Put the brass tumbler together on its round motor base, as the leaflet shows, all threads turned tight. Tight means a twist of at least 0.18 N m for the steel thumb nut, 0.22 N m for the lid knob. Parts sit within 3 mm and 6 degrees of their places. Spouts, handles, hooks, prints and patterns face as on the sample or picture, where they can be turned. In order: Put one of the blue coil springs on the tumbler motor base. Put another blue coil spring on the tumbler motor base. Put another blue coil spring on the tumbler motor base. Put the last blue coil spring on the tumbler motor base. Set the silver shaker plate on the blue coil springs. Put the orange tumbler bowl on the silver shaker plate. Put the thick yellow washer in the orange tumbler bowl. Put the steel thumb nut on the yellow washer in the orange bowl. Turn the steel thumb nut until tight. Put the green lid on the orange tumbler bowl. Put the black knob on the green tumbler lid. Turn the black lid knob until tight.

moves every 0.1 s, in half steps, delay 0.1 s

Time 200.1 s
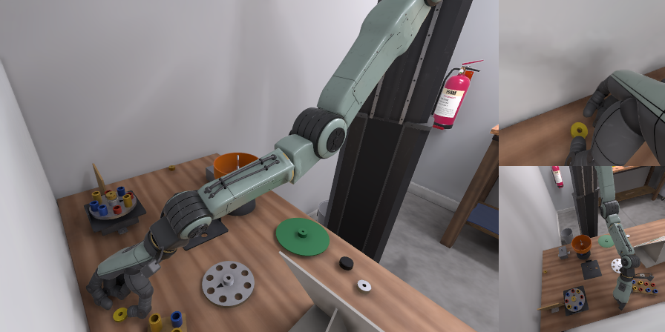C529 R438633334492595470404500527021t522528629i523584630m508552590r487548580e541555394

R500508500
hold
hold
hold
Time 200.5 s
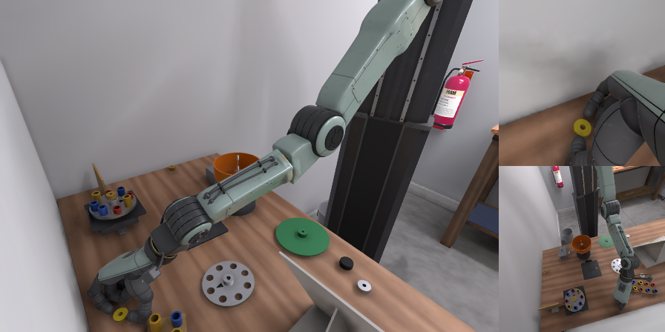C529 R438636334492595470404500527020t522529629i523584630m508552590r487548580e540554393

Rt500504500i500497500
Rt500505500i500495500
hold
Ri501495500
Ri501495500
Rt500501500
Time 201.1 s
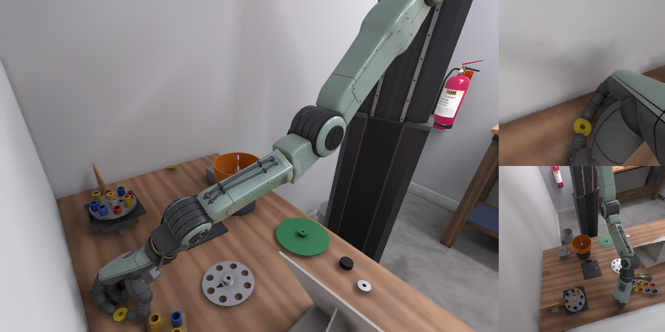C529 R438636334492595470404500527013t523533629i523578630m508552590r487548580e540554393

Rt499502500i500495500
Rt500499500i500499500m500500499r500500499
Rt500502499i500498499m500500497r500500497
Rm500499496r500500496
R500498500t500504499i500496499m500500496
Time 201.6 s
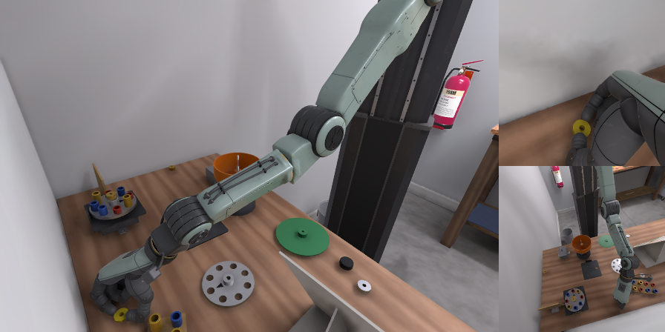C529 R438636334492595470404500527011t523534628i524576630m508552587r487549578e540554393

R500492500m500500496r500500496
R500486502t500501500i501498499m500500496
R502482502m500500497r500501497
R506476509m500501498
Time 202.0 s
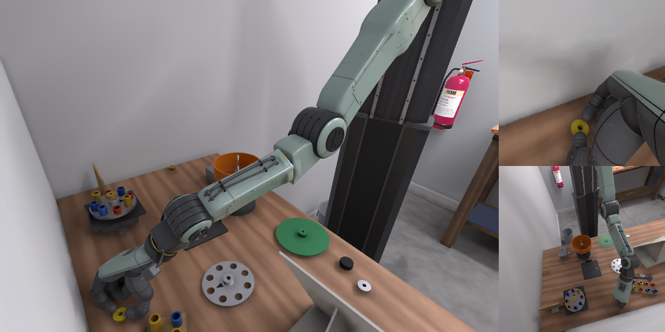C529 R438633334492595470404500527010t523535629i524575630m508552583r487549574e542556394

R509468517500498500500i500498499
R517462530500496500500
R523456539500492500500
R526454546500492500500t500502499i500497499
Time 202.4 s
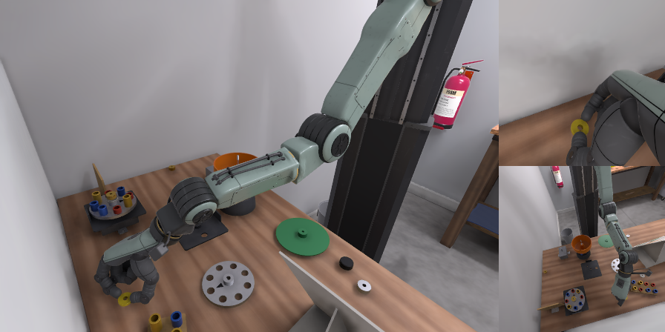C529 R441626339492595470403500524010t523535629i524575630m508553582r487549573e546560399

R531450554500490498500t500503499r500500499
R534448559500488498500i501496499m500500499r500501498
R537444563500488500500m500500498
R540438570500486500500m500500497r500501498
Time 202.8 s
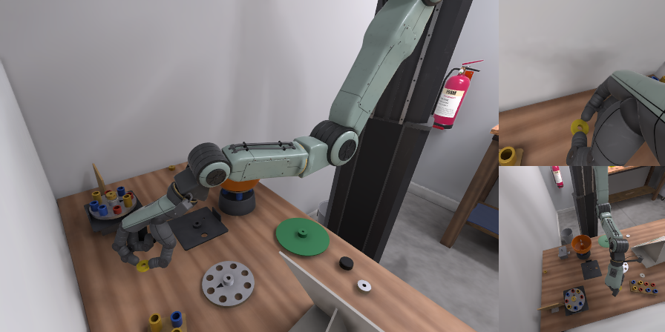C529 R448615351494595469401500517010t523535629i524575630m508553581r487550572e556568409

R541436574500486498500t500503498
R541440576500486498500r500500498
R540444579502486498500
R540446581502486498500
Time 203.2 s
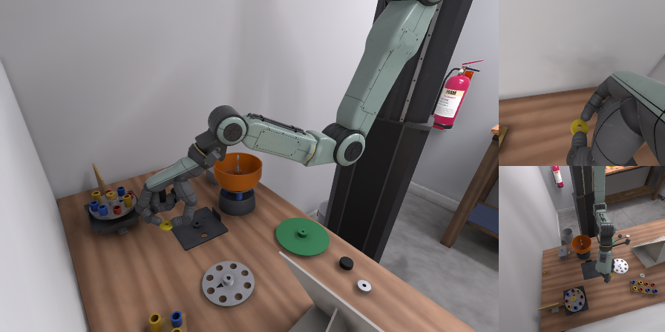C529 R458601368497595469400499506010t523535629i524575631m508553579r487551570e565573418

R539448585500486500500
R537454587500486500500
R539458589502486498500
R542464590502486498500
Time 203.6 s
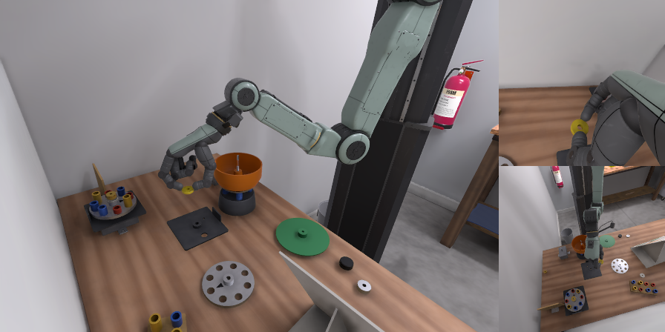C529 R467590386500595469400499496010t523535629i524575631m508553579r487550569e572575425

R545472590500486498500
R551480589500486498500
R558488590502486498500
R561496587502486498500
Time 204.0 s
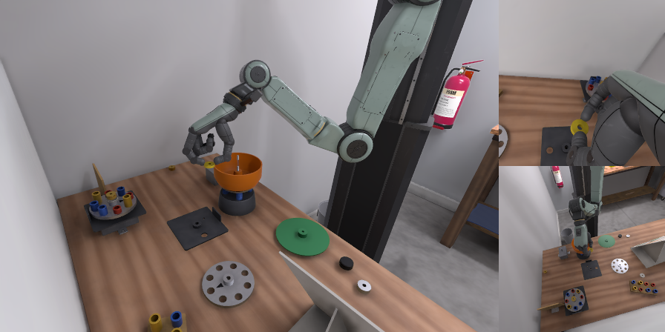C529 R478584406503595469401499485010t523535629i524575631m508553579r487550569e577576430

R561502585502486498500
R558506581502488498500
R548508569500492498500
R532512547500496498500
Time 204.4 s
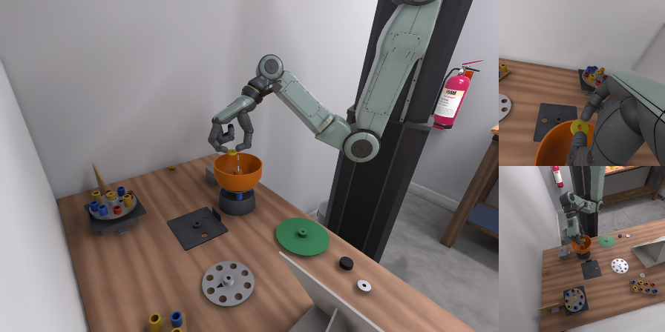C529 R491584424506595470403499476010t523535629i524575631m508553579r487550569e585577433

R515510528
R504506512t500502499
Rt500501499m500500501r500500501
R500500500m500500502r500500502
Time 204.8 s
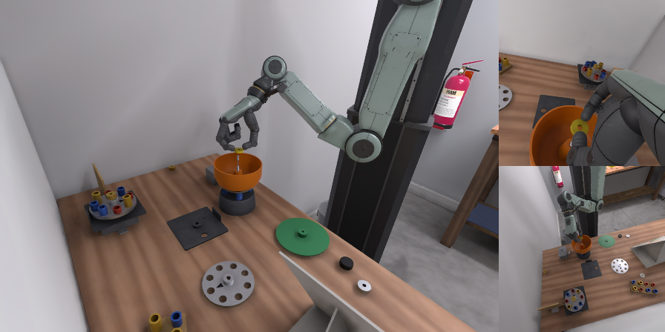C529 R494586429507595470403499475010t523535629i524575631m508553579r487550569e587577433

Ri500497499r500499503
R498504500m500500502
R494510503500500502500
R494518503501500504500
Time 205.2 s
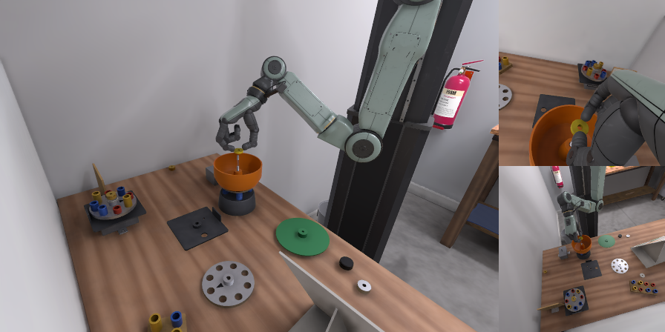C529 R494587430507595470403499475010t523535629i524575631m508553581r487550572e587577433

R498524500
R500526500500500502500
R500528500
R500530500
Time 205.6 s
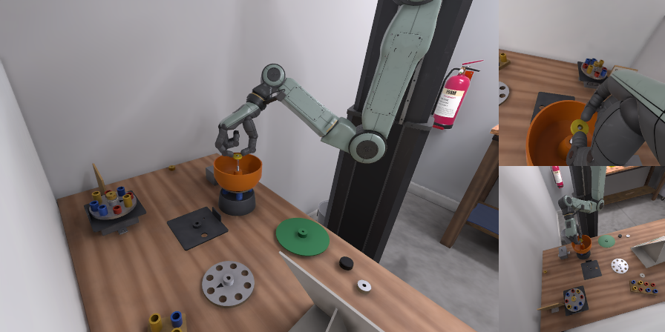C529 R493592430505595470403498475010t523535629i524575631m508553581r487550572e590578432

R500530500
R500526500504500501500
R500516498515500506500
R500510498523502506500
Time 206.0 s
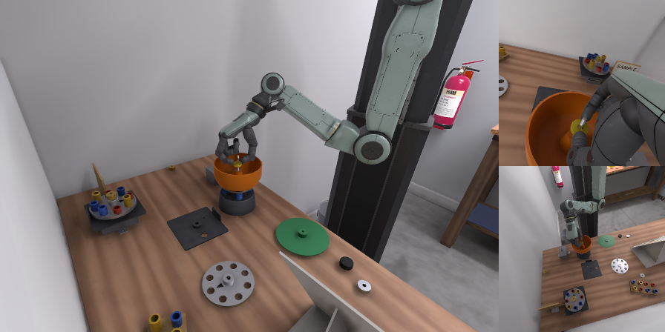C529 R493598430505596473403498475010t523535629i524575631m508553581r487550572e593578431

R502510498525502506500
R499512496526500508500
R499512496528500508500
R499512496521502505500
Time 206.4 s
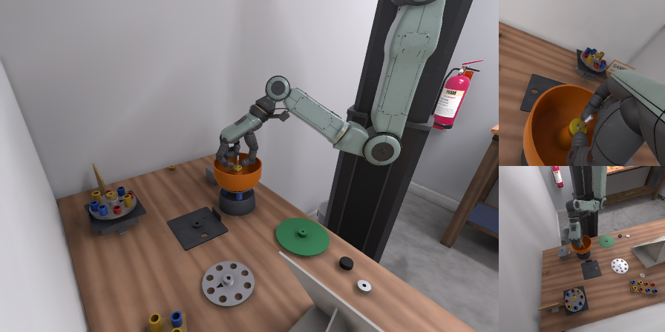C529 R493600430499600492403497475009t523535629i524574631m508553581r487550572e598577429

R500514498511500502500t500502499m500500501r500500501
R500514500t500501500
R500510500i501497499
Rt500502500m500500499r500500499
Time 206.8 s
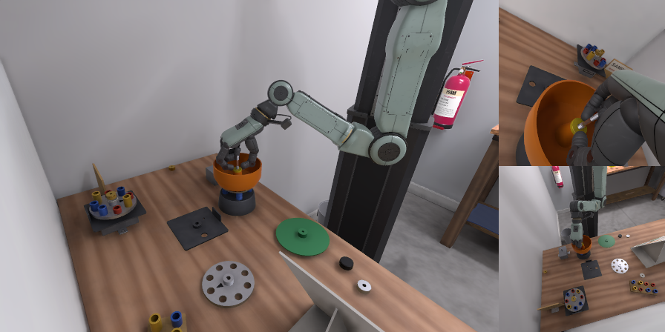C529 R493602430497600500403497475009t523535629i524575630m508553582r487550573e601577429

Rt500502499m500500498
Ri500496499r500501498
Ri500498499r500500499
Rt500501500i500499500m500500501r500500501
Rt500499500i500501500
hold
